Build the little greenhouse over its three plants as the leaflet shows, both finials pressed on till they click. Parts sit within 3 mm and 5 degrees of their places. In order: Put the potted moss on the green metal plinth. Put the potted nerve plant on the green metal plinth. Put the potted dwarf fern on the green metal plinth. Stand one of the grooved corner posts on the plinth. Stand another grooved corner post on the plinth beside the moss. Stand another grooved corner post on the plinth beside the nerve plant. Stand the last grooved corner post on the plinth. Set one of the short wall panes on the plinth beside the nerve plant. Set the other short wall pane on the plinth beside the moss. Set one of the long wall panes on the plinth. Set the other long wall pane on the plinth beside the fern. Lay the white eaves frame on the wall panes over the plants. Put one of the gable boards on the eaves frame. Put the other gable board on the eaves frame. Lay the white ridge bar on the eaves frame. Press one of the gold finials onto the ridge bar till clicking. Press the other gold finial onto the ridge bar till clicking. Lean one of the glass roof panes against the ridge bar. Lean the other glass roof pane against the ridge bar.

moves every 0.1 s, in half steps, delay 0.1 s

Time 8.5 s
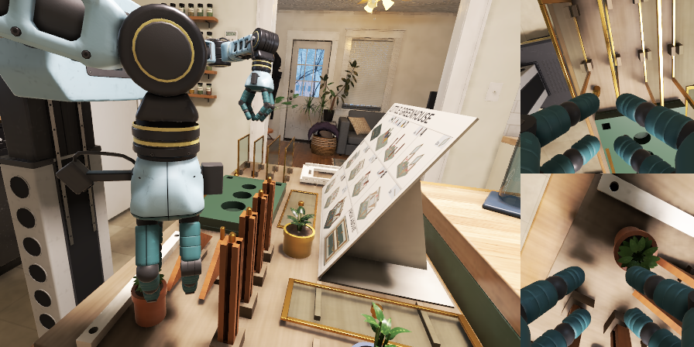C518 R483548312500600500472500596033t519474631i519524630m481524630r481476630e411474297 L502522467494599485592499462008t519513629i519488628m481488628r481512628e461472538

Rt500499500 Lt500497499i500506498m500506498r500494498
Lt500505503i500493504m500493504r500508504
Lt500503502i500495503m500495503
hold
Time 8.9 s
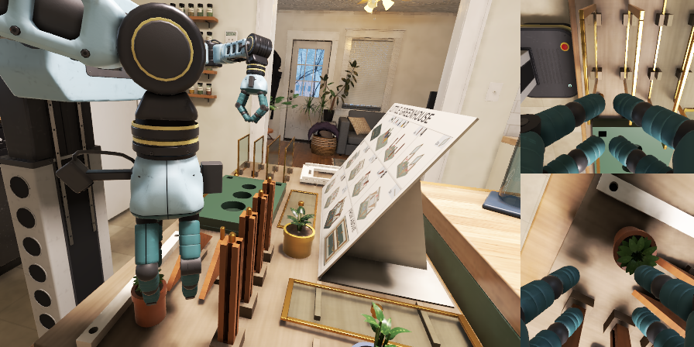C518 R483548312500600499472501596040t519472631i519528631m481528631r481472631e411474297 L500524472496598483597500477005t519512629i519491628m481491628r481509628e454473542

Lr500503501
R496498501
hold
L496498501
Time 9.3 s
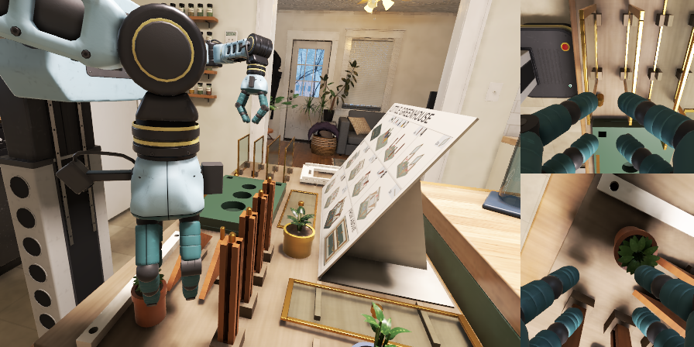C518 R483548312500600499472501596040t519472631i519528631m481528631r481472631e410474297 L500524472496598483597500477014t519515631i519485631m481485631r481515631e454473542

hold
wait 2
R480484510
R463474518
R450488525502498500500
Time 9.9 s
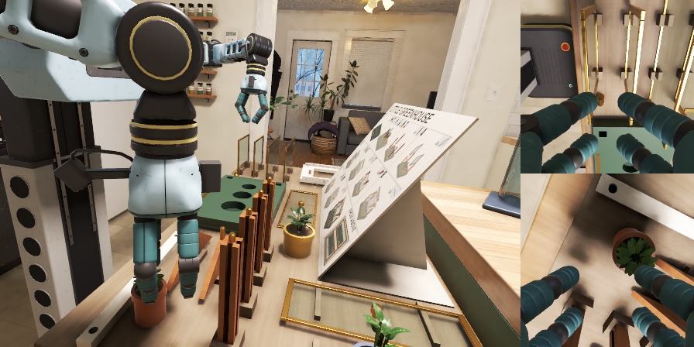C518 R481547313500600499472501596040t519472631i519528631m481528631r481472631e408474297 L500524472496598483597500477014t519515631i519485631m481485631r481515631e454473542

R450510525
R465520518
hold
R495506503500500500500
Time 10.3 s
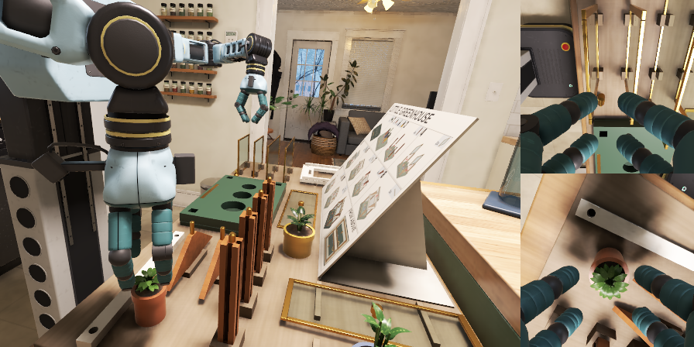C518 R475548316500600500471500596040t519472631i519528631m481528631r481472631e403475296 L499524472496598483597500477014t519515631i519485631m481485631r481515631e454473542

hold
hold
hold
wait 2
R498500498
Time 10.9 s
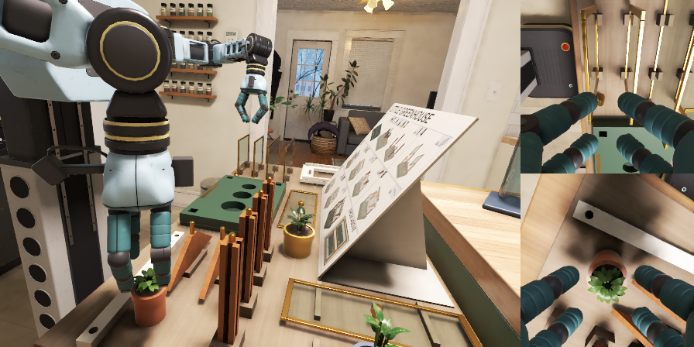C518 R475549316500600500471500596040t519472631i519528631m481528631r481472631e403475296 L500524472496598483597500477014t519515631i519485631m481485631r481515631e454473542

hold
hold
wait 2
R498518502
R498536502
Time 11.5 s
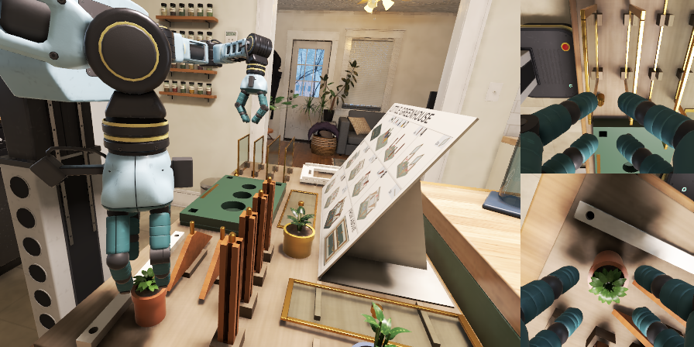C518 R475549316500600500471500596040t519472631i519528631m481528631r481472631e403475296 L500524472496598483597500477014t519515631i519485631m481485631r481515631e454473542

R498548502
R498546502t500506500i500494500m500494500r500506500
R498532500t500504499i500496499m500496499r500504499
Rt500511497i500483495m500483495r500517495
